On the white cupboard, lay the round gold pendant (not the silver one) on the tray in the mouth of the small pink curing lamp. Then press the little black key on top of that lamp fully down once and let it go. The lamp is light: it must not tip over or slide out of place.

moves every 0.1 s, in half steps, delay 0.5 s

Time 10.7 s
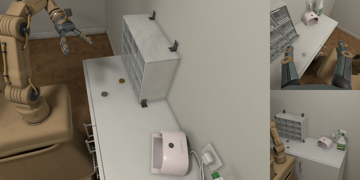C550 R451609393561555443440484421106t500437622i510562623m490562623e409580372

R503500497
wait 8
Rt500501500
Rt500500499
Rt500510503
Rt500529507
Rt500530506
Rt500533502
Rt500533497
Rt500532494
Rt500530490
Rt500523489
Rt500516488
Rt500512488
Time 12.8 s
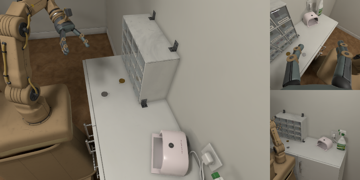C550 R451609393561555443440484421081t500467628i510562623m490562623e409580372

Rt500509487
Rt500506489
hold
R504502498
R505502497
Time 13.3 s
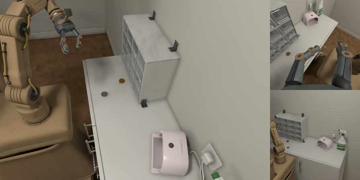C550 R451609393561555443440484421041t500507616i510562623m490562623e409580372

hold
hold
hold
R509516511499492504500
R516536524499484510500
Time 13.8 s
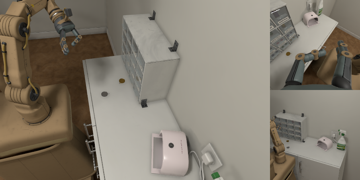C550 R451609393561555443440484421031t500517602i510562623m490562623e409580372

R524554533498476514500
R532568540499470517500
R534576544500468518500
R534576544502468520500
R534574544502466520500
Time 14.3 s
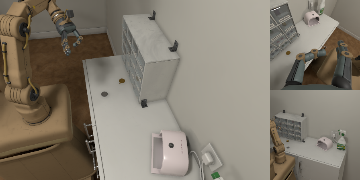C550 R452612395562556445444482419032t500517602i510562623m490562623e409581373

R535574545502466520500
R537574544500466518500
R537574544500466518500
R534574544502466520500
R535572545502466520500
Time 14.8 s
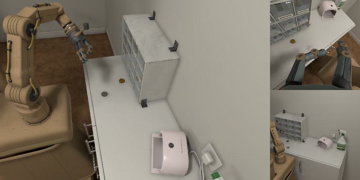C550 R461631407565565461471474408032t500517602i510563623m490563623e412583377

R537572544500466518500
R537574544500464518500
R535574545500464518500
R535570542500468518500
R529558534501474514500
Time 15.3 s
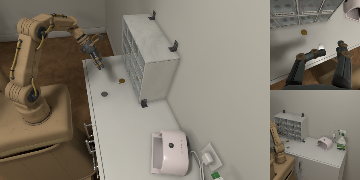C550 R470652420561576480505471404032t500517602i510563623m490563623e418588383

R522542526502478510500
R516526516501486506500
R509514508500492503500
R505506504500496503500
hold
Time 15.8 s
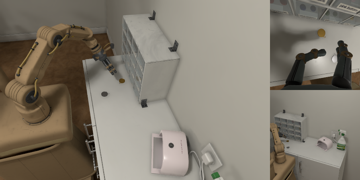C550 R479672432551586495537473411032t500517602i510563623m490563623e427600391

R501502498
hold
R501500498500498500500
hold
hold
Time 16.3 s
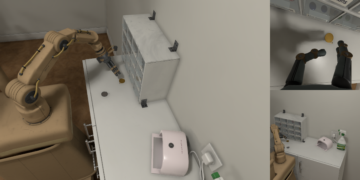C550 R481678436547588499546475415032t500517602i510563623m490563623e431606393

hold
hold
hold
R500498497
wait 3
R517528504
R532552508
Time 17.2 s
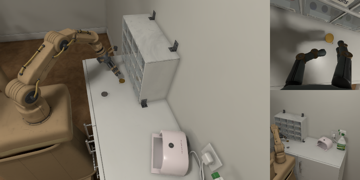C550 R481678436547588500547475415032t500517602i510563623m490563623e431606393

R528548507
R517530504
R510514501
R506506499
hold
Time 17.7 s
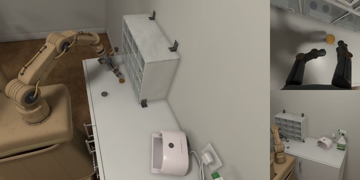C550 R484682436547588500547475415032t500517602i510563623m490563623e432608394

hold
R500500500
hold
hold
hold
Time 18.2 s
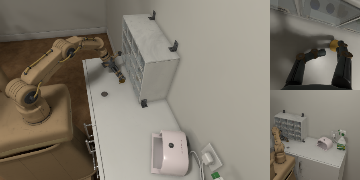C550 R487688438547588500547475415032t500517602i510563623m490563623e435617396

R501502498503500500500
R500504500
R500504500
R501506498
R501506498
R501506498
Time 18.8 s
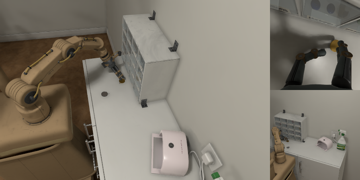C550 R487688438547588500547475415032t500517602i510563623m490563623e435617396

R500506497
R500506497
R501508498
R501508498
R501500498
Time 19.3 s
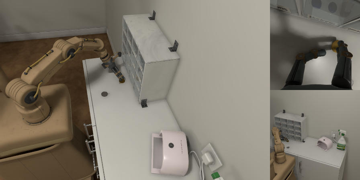C550 R487689438547588501547476415032t500517602i510563623m490563623e435618396

hold
hold
hold
hold
hold
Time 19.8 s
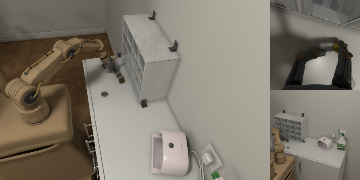C550 R487691438547588500547475415033t500517602i510563623m490566622e435619396

R501504498500500500500
R500506497
R495504496
R490504494500500503500
R482502490
R472502487501502506500
R460500485502502510500
R456498481503500513500
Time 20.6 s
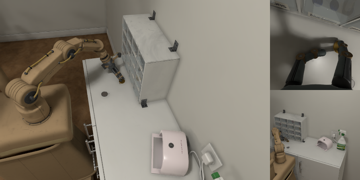C550 R487691438547588500547475415033t500517602i510563623m490566622e435619396

R462498484501500511500
R471500488499500510500
R481502492501500508500
R490500494
R495490496
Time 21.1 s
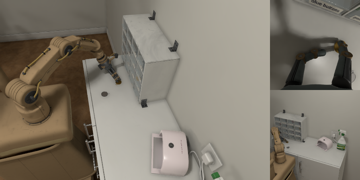C550 R480691436544590500548476415034t500517602i510563623m490567621e432613396

R500482497
R501484498
R501490498
R501494498
hold
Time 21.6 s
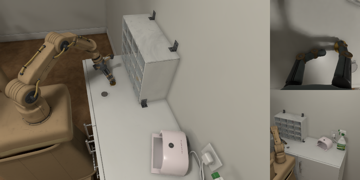C550 R473690433538592500550480416034t500517602i510563623m490567621e430608394

hold
hold
R502492494500500503500t500478508i500495500m500494500
R506486490499496504500t500454506i500489500m500488500
R510490485498494509500i500488500m500488500
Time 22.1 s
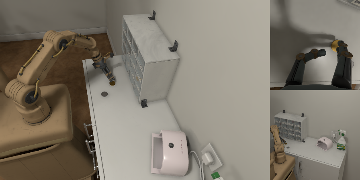C550 R473687433538593500550480415032t500517602i510563623m490563623e430606393

R513498482498492512500t500471500i500489500m500489500
R511500481498490512500i500489499m500489498
R511500481498488512500t500494500i500489496m500489495
R511500481497488513500t500496501i500489492m500488491
R510500482497490513500i500488487m500487488
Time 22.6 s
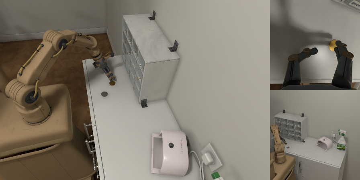C550 R474685432535594501552481416051t500490609i510555624m490554624e430604392

R510500482498490512500t500498501i500490489m500490490
R513500482498490512500i500497494m500497494
R513504482498490512500t500498501i500497497m500498497
R510508482498490514500t500502504i500497499m500498499
R510506482498490514500t500498503i500499499m500499500
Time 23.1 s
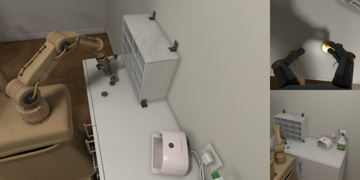C550 R476685427524597501562486423054t500469609i510537618m490536617e435604389

R510504482498490512500t500503498
R510504482498490512500t500504498i500496499m500497499
R510504482498490512500t500511496i500491498m500492498
R508504484498490512500t500500499i500499500m500499500
R509506486498492509500t500499499i500503501m500503501
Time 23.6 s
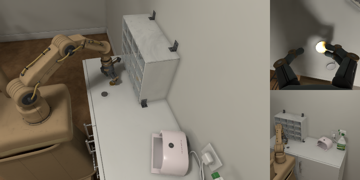C550 R479686422512599502570493429047t500467612i510529609m490529609e440606386

R505514491499496504500t500497499
R501520496t500499499
R501518498
R501510498
hold
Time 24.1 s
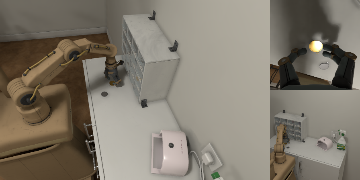C550 R481688418501600500577500436038t500473609i510524608m490525608e444609384

R500504500
hold
hold
Rt500507500i500495500m500495500
R501502498
hold
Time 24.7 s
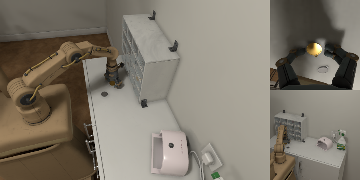C550 R481691418500600500578500437043t500471608i510528609m490528609e446612385

Ri500495500m500495500
R500500497i500495500m500495500
hold
Rt500496500i500501500m500496500
Rt500498500i500500501m500500501
Rt500502499i500498500m500499500
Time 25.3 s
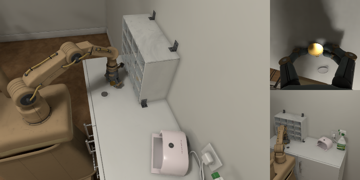C550 R482691418500600500578500437033t500477608i510524609m490524609e446613385

Rt500504499i500496499m500498499
Rt500504499
Rm500497499
Rt500503499
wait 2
R498494499
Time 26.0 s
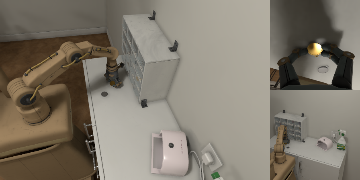C550 R481691418500600500578500437029t500477608i510521609m490520609e446612385

R497486497
R498472493t500504499i500496499m500496499
R496462486
R500458466501502498500t500506499i500495499m500495499
R506458443501506496500
R513464422502514494500t500507497i500494498m500495498
R518472410503522490500t500508497m500494498
R518478403503526487500t500509496i500493498
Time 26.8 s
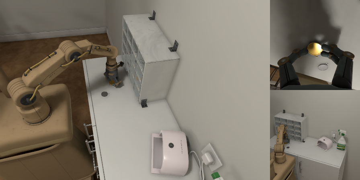C550 R481688417500600500578500437029t500477608i510520609m490520609e445610384

R520482402503526487500i500492497m500493497
R522486401505524488500t500510495m500492497
R525488404503524487500
R530490405503526487500
R533492405503526487500
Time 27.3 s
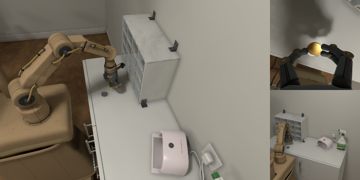C550 R483678401506600503571498429028t500477609i510520609m490519609e442595373

R539494407503526487500
R544496409503526487500
R549498410503524487500
R552500413503524487500
R556502417504526485500
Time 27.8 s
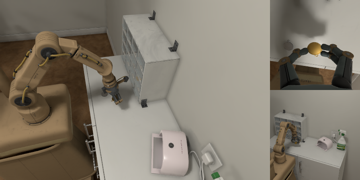C550 R490674375519598506552495415028t500477609i510520609m490519609e438586359

R561504418504526485500
R562506419502526486500
R564508420503526484500
R565508422504526485500
R563506425504526485500
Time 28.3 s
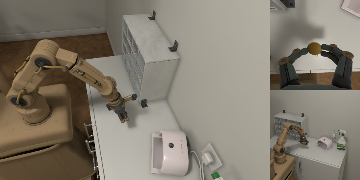C550 R502673351531595505530495405028t500477609i510520609m490519609e441587348

R551506439503520487500
R537506455501514490500
R526504472499510494500
R517502483501506496500
R509500492500504497500
